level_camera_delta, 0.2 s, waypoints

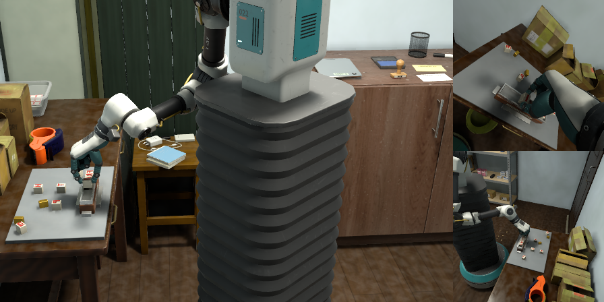R -373 873 1512, 0 100 0, -99 0 -14, 10, tips 16 30 124, 15 65 125, 6 45 63, -10 42 56, -22 42 51. Base. Camera 1712, 1 46 89, 100 -1 0

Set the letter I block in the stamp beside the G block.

R500510502501501500490t501508498i501492498m500500500r500500500l501499501 B500500500
